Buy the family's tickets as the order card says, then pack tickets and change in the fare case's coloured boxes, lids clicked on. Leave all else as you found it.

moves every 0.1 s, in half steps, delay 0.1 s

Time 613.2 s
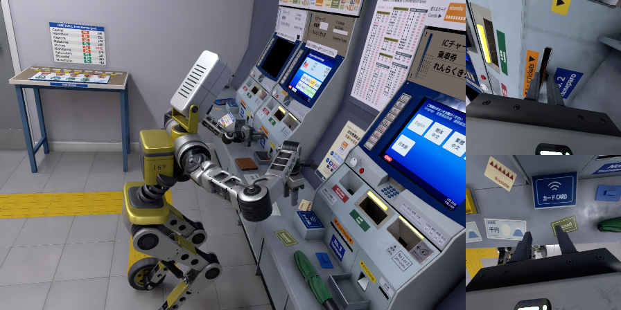C526 R575664498519598508536500407047e531624431 L566672671593500537500600500015e454639669

hold
hold
hold
hold
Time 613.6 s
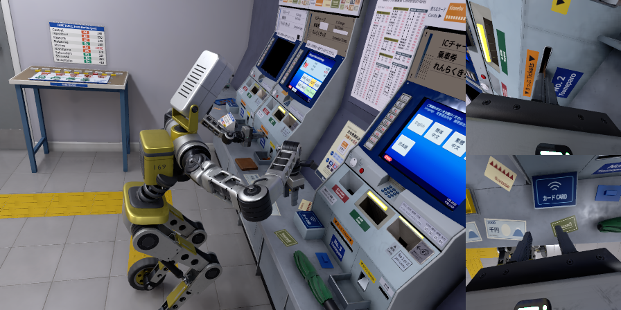C526 R575664498519598508536500407047e531624431 L566672671592500538500600500000e454639669

hold
hold
L483498495
L463498491
L448500488
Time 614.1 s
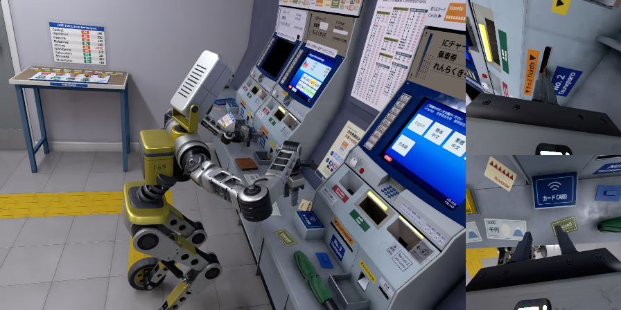C526 R575664498519598508536500407047e531624431 L565672671592500538500600500000e453639669

L442496488
L439474484
L450454476498500502500
L483458448497500513500
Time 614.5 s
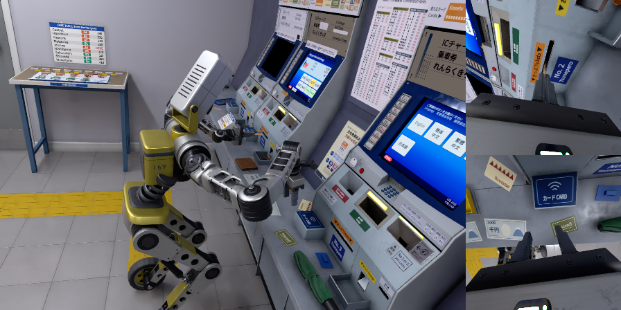C526 R575664498519598508536500407047e531624431 L551668668592501539499600500000e440639669

L513478417493500524500
Re500500500 L529494398492502530500e575476509
L531500395493502532500e597466506
L529502398493500534500e614462496
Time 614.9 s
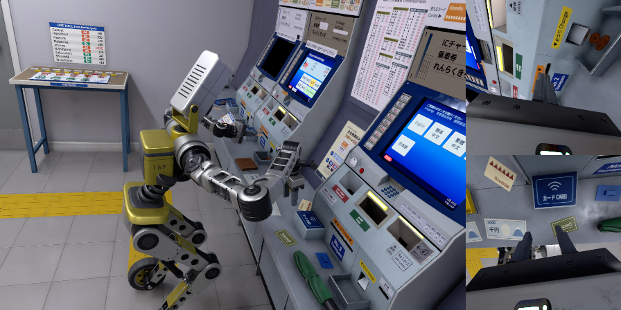C526 R575664498519598508536500407047e531624431 L554664649591519537482598495000e444636669

L529502396493500534500e623456484
L529502396493500532500e625450472
L527500396493500532500
L527500396493500532500
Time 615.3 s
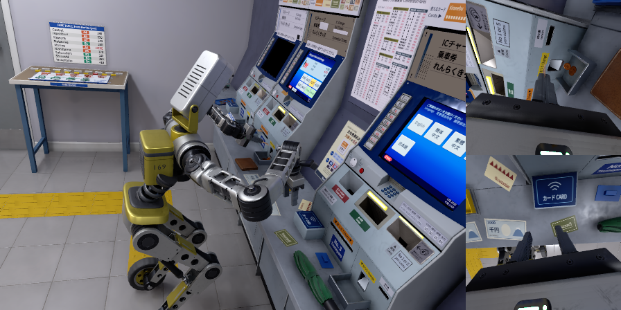C526 R575664498519598508536500407047e531624431 L560664627583542536458590491000e470627666

L527500396493500532500
L527500396493500532500
L527500394493500532500e591470419
L527504396493500532500e582476415
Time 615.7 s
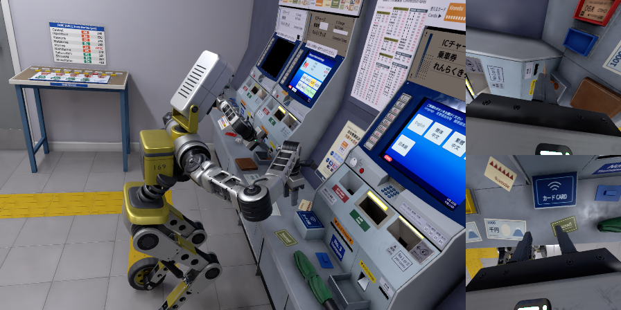C526 R575664498519598507536500407047e531624431 L565664607572560534440579487000e493619652

L532514399492500530500e574492415
L541534412494500522500e567512418
L548550428497500513500e555524429
L543550454497502507500
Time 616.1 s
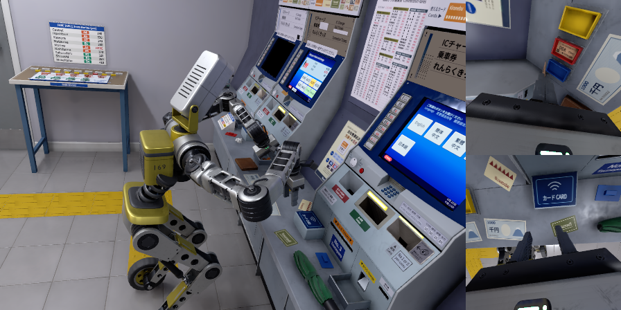C526 R575664498519598508536500407047e531624431 L572667586558576531425564483000e510617634

L532538475
L515522493
hold
L500500502
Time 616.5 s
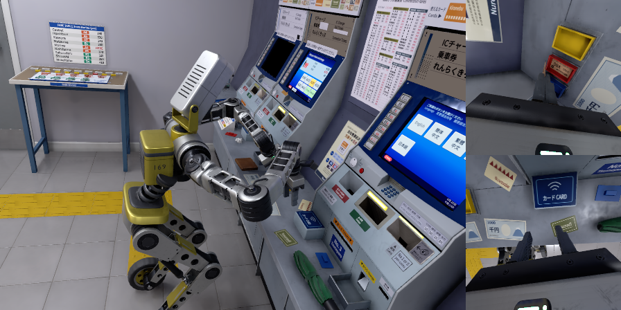C526 R575664498519598508536500407047e531624431 L579676579555578530423561483000e516621626

hold
hold
L500516500
L500532500
L500538498
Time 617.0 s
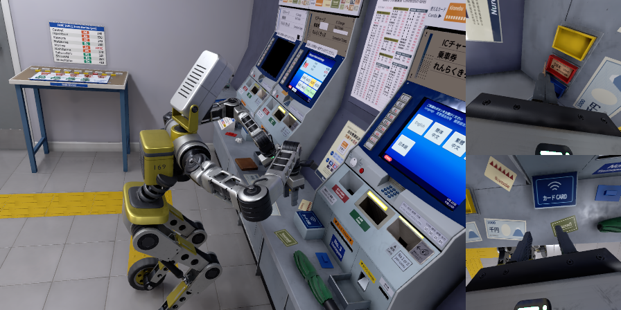C526 R575664498519598508536500407047e531624431 L579677579556578530423562483000e516622626

L500532498
L500518500
L500506500
L500502500
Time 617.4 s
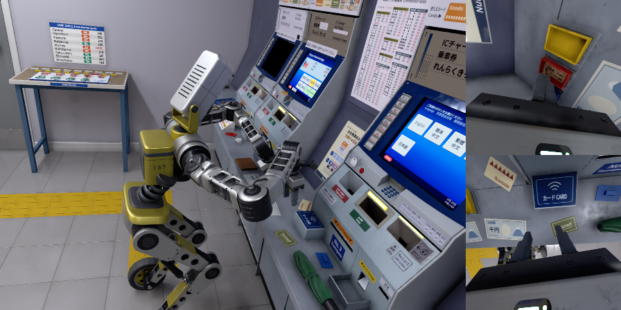C526 R575664498519598508536500407047e531624431 L579683579556578530423562483000e517626626

hold
L500500500500500500512
hold
hold
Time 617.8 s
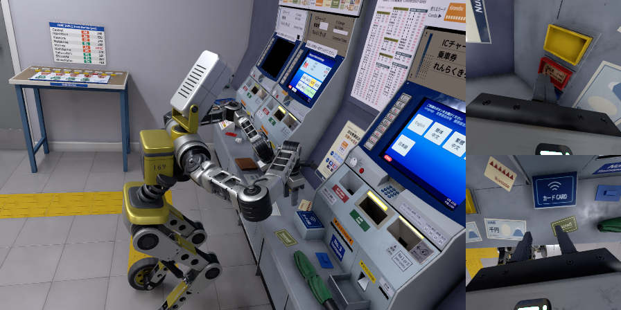C526 R575664498519598508536500407047e531624431 L579683579556578530423562483001e517626626

hold
L498498500
L489486498
L481474496
L475458499
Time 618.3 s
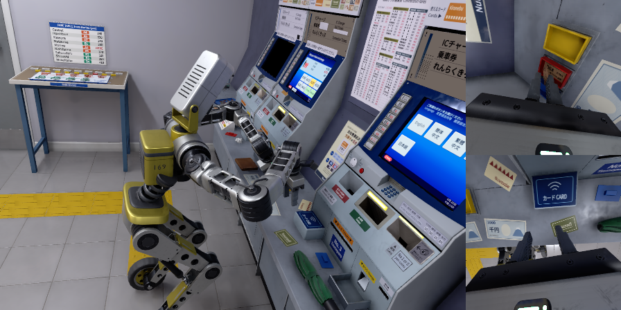C526 R575664498519598508536500407047e531624431 L578683579556578530423562483012e516625626

L471446506
L467434527502498498500
L466428550503498493503e459456548
L471448576505496485500e448468564
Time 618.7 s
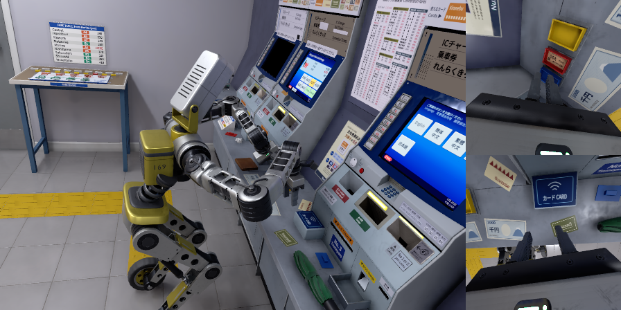C526 R575664498519598508536500407047e531624431 L572673579556577530423562483012e513619630

L475474595508496478500e440490574
L478494607507496476500e431504578
L480498608507494476500
L480500607509494476500
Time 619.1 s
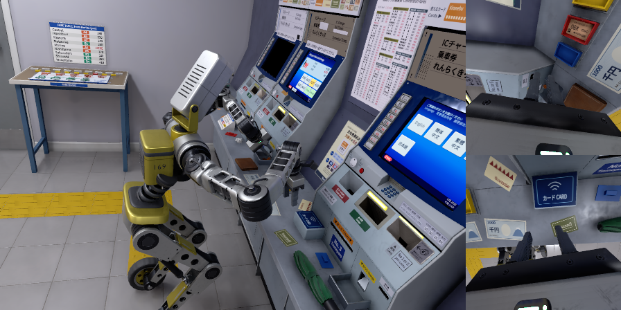C526 R575664498519598508536500407047e531624431 L566663600566567535434574484015e500615646

L480500607509494476500
L480500607509496474500
L480500607509496474500
L478498607509494476500e401532543
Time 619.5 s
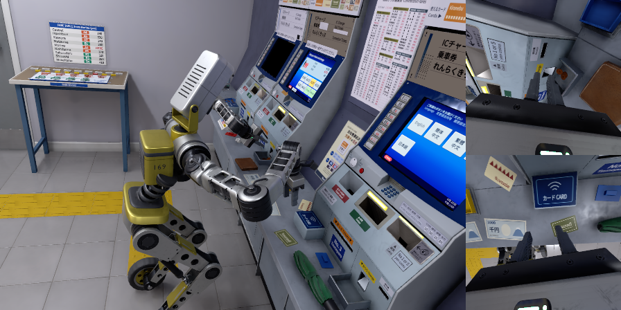C526 R575664498519598508536500407047e531624431 L562663623576551541450586487015e482621661

L478498607509494476500e399532534
L478498607509494474500e397536526
L478498607509494474500e401534517
L478496607509496474500
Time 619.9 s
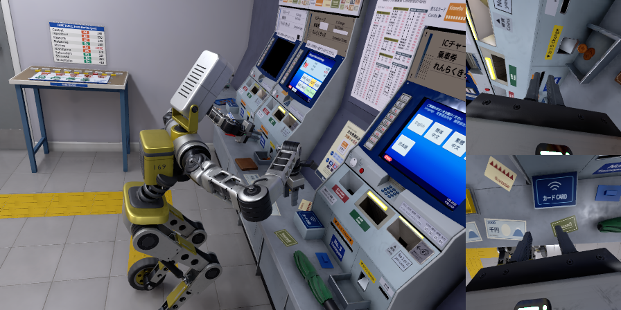C526 R575664498519598508536500407047e531624431 L557663647582533547468594491015e459629668

L477498605509496474500
L476500607509494474500
L479502605507494476500
L495520593508496478500
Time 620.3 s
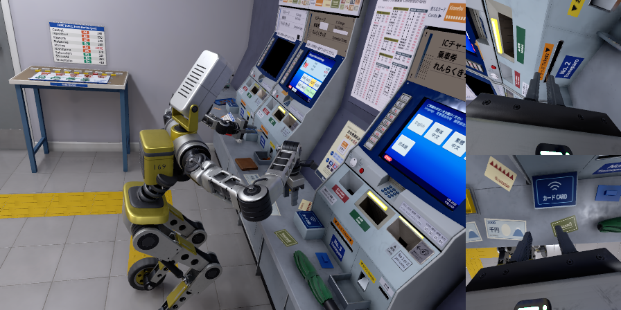C526 R575664498519598508536500407047e531624431 L552663670585513551487599496015e441636669

L513538579506498482500
L524544546504498489500
L525536519
L515522503
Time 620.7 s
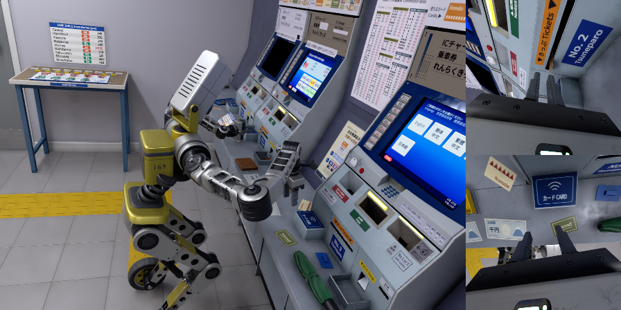C526 R575664498519598508536500407047e531624431 L554670687585500553500600500015e443639669

hold
L500500500
hold
hold
hold
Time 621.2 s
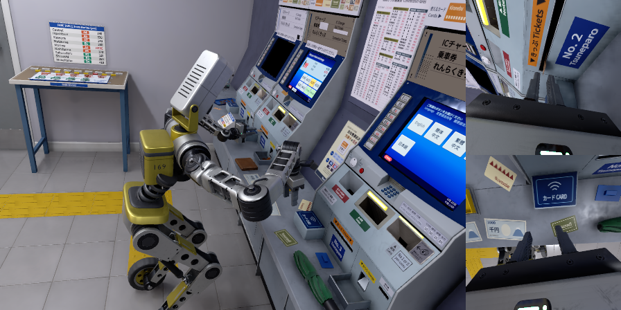C526 R575664498519598508536500407047e531624431 L555672687584500554500600500015e446639669

L513500503e515490503
L526500507e527492500
L530498508
L526502507
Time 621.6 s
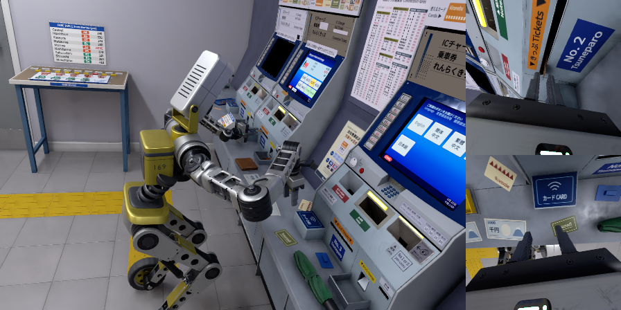C526 R575664498519598508536500407047e531624431 L558672688584500554500600500015e449638669

L517498505
hold
hold
L500500500500500500485
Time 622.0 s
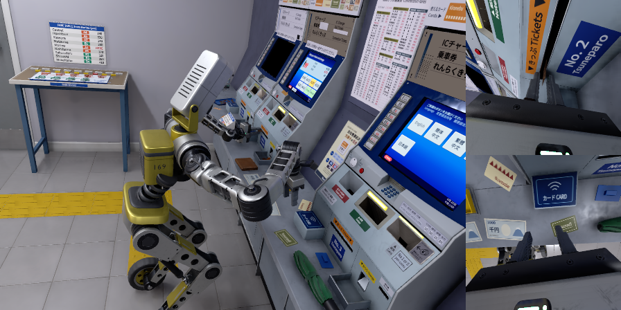C526 R575664498519598508536500407047e531624431 L562672689584500554500600500015e453638669

hold
hold
hold
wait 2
L483500495
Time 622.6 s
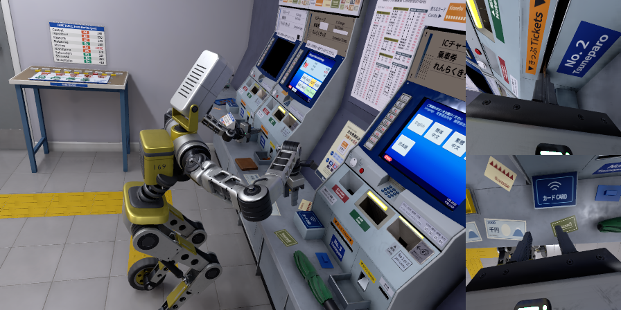C526 R575664498519598508536500407047e531624431 L562672689584500554500600500000e453638669

L463500491
L447500489
L440496486
L439474482500500502500
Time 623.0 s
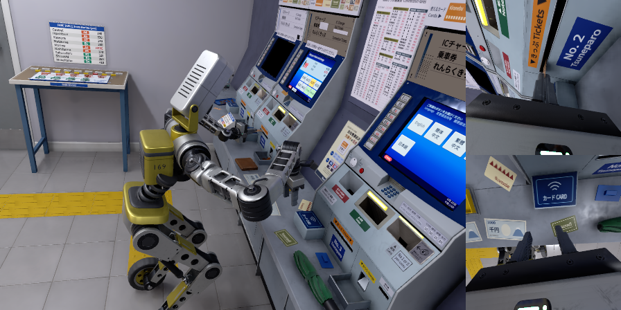C526 R575664498519598508536500407047e531624431 L555672687584500554500600500000e446639669

L450452474499500504500
L482458444497500513500
L514480413495500524500
L531494397492500530500
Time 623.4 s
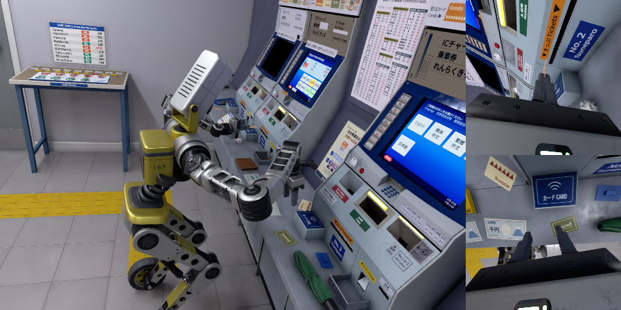C526 R574664498519598508536500407047e531624431 L545665680584505554495600499000e433638668

Re500502500 L533500395493500532500e584472511
L533500395493500534500e603464505
L531500395493500534500e610458497
L529502394493500532500e618458485
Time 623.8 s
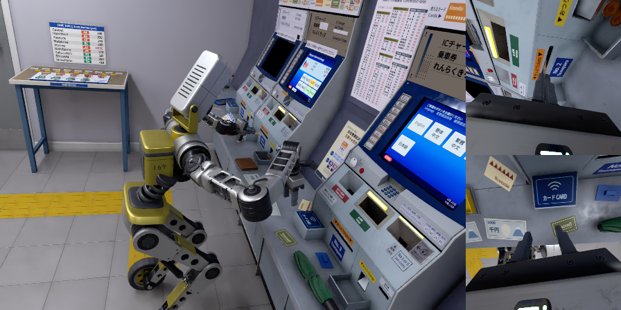C526 R575664498519598508536500407047e531624431 L551664661581524553475597494000e450633669

L529500396493500532500e619456473
L529500396493500532500e618456459
L529500396493500532500e614460447
L527500394493500532500e606462439
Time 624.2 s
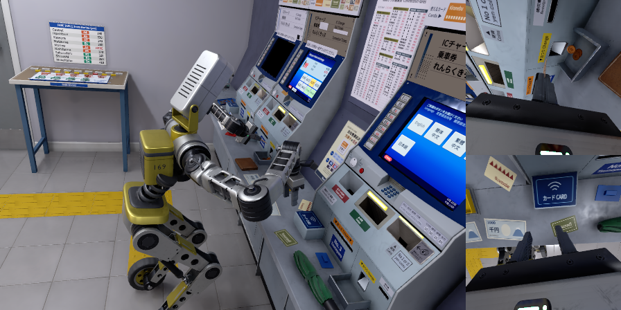C526 R575664498519598508536500407047e531624431 L557664638573546551452587490000e476623663

L527500394490500531500
L529504394492500530500
L533512397494500530500
L543532411494500522500
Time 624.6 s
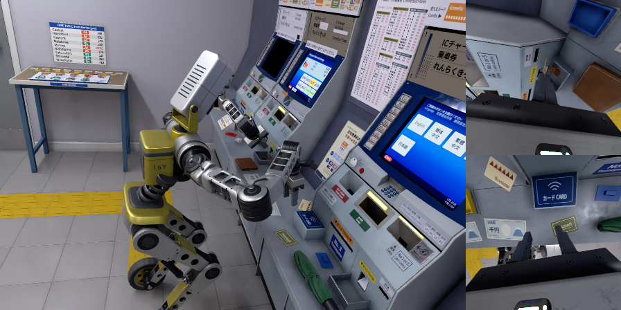C526 R575664498519598508536500407047e531624431 L564664612558566548431571485000e498617648

L550550428495500513500
L543552452497500507500
L531538473
L516522490
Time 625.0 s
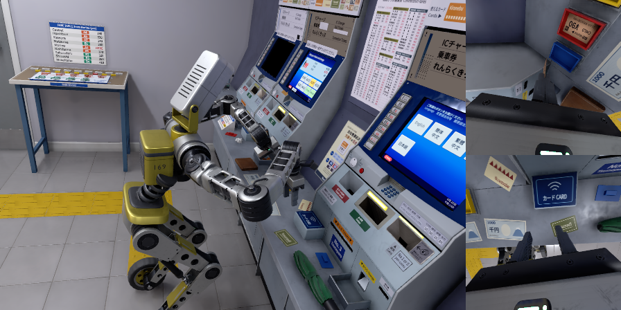C526 R575664498519598508536500407047e531624431 L573673596548574546423561482000e512621633

hold
L500500502500502500500
hold
L500500500
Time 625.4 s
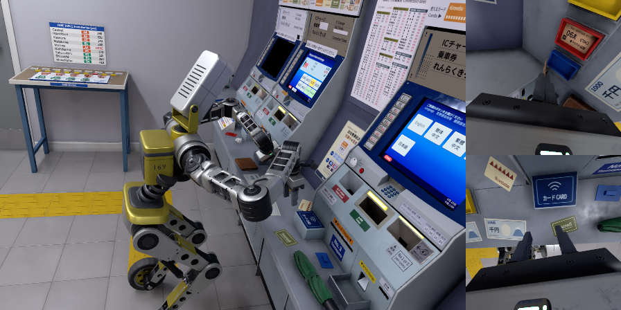C526 R575664498519598508536500407047e531624431 L575675595549574546423562483000e513623631

hold
hold
L500516498e502502498
L500532498e505510495
L500538498e505516497
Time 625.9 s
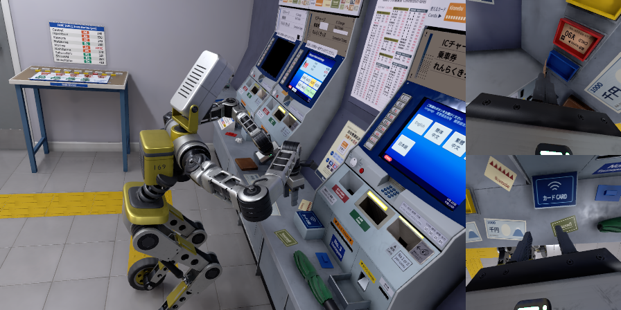C526 R575664498519598508536500407047e531624431 L575678594549574546423562483000e513623631

L500534500
L500520500
hold
L500500500
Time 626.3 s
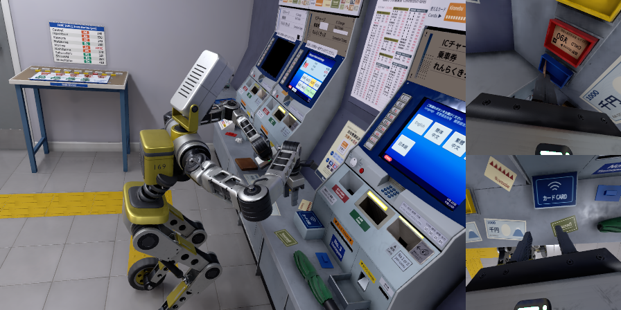C526 R575664498519598508536500407047e531624431 L575683594549574546423562483000e514626631

hold
L500500500500500500512
hold
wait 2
L498498500
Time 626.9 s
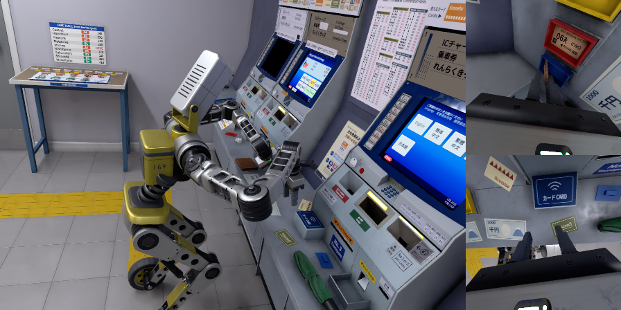C526 R575664498519598508536500407047e531624431 L575683594549574546423562483012e514626631

L489486498
L481472496
L473456500
L471444506498498500500
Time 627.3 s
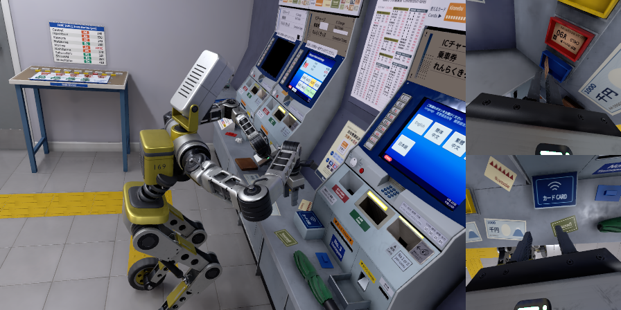C526 R575664498519598508536500407047e531624431 L572679594549574546423562483012e514625631

L470432521496494499500
L470432533491488498528
L479458537485480497500
L491490537481474496500
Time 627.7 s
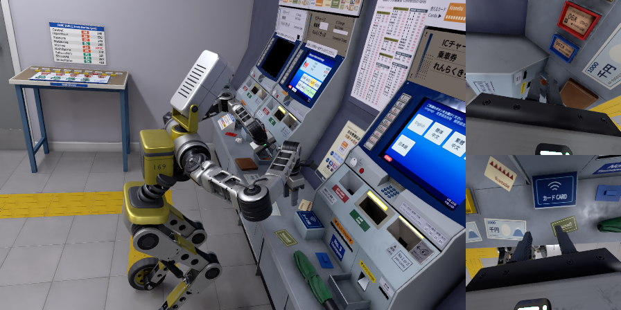C526 R575664498519598508536500407047e531624431 L567667598548575545425562477012e508618637

L499508535476470495500e481510526
L501512535476470495500e481508525
L501512533478470494500e483514524
L501512533478470494500
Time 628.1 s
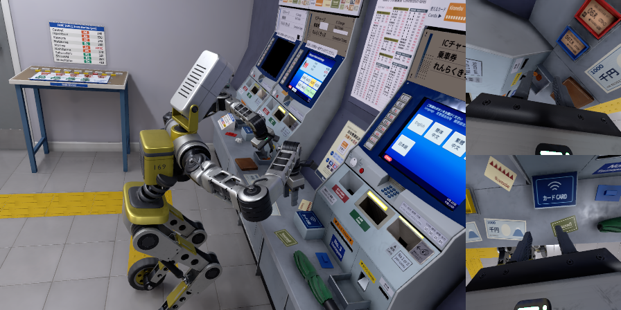C526 R575664498519598508536500407047e531624431 L566667606541581541436558450040e504620643

L501512533476472493500
L499514533476472493500
L501512533478470494500
L501512533478470494500
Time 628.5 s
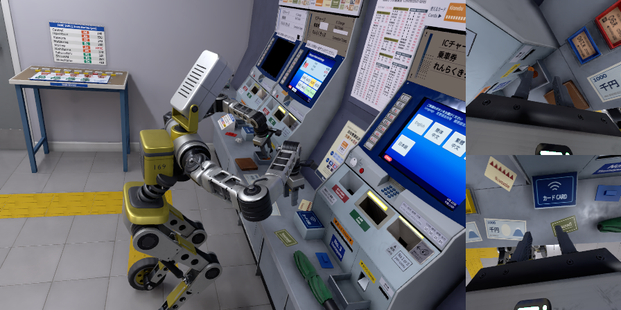C526 R575664498519598508536500407047e531624431 L566669613537586536450551430040e500624649

L500512531478472494500
L501512533476472495500
L502512530476472495500
L500512531478470494500
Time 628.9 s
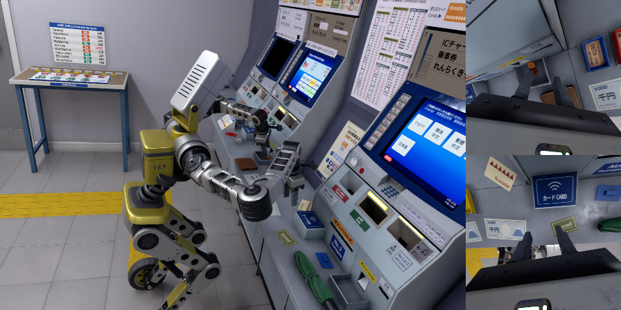C526 R575664498519598508536500407047e531624431 L566672620533590527472537412040e495628653

L501510533478470494500
L503510532478472492500
L502512530478472492500
L502512530476472495500e475506516
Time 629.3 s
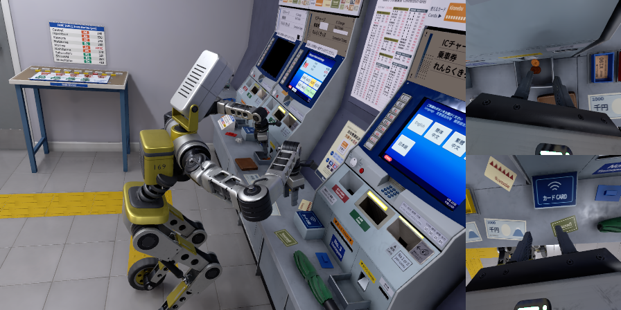C526 R575664498519598508536500407047e531624431 L566674626532593520491524403040e490632657

L502510530476472495500e475510516
L503514532478472494500e478514513
L508538529483476495500
L515560523487480497500
